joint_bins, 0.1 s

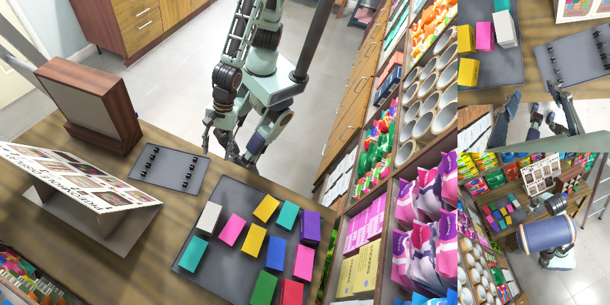R joints -40 21 -7 123 12 21 -18, 411 269 965, 20 17 -96, 66 -75 0, 67. Torso joints 397. Base. Camera 669 684 1656, -35 -46 -82, -85 52 7

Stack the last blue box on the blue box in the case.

114 133 124 121 124 130 143 124 128 128 128 128
